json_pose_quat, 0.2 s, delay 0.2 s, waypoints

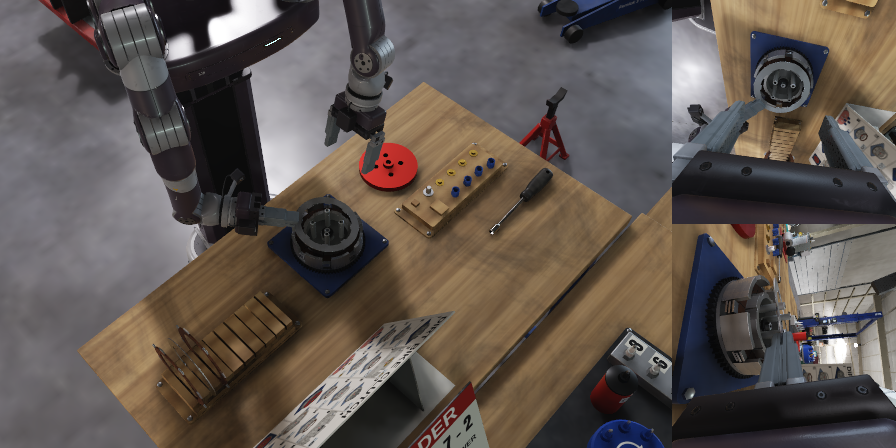R 394 -55 946, 59 79 -17, 10 13 99, 1. L 425 74 1110, 5 -27 -96, 98 19 0, 94. Base. Camera 1175 -439 2173, -48 30 -82, 56 83 -2
{"right": {"position": [0.394, -0.055, 0.946], "rotation": [0.202, 0.243, 0.724, 0.613], "gripper": 0.001}, "left": {"position": [0.425, 0.074, 1.110], "rotation": [0.104, 0.631, 0.763, -0.088], "gripper": 0.094}, "base": [0.000, 0.000, 0.000]}

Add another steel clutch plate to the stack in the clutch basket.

{"right": {"position": [0.396, -0.055, 0.942], "rotation": [0.193, 0.235, 0.728, 0.615], "gripper": 0.000}, "left": {"position": [0.425, 0.073, 1.110], "rotation": [0.103, 0.631, 0.764, -0.089]}}
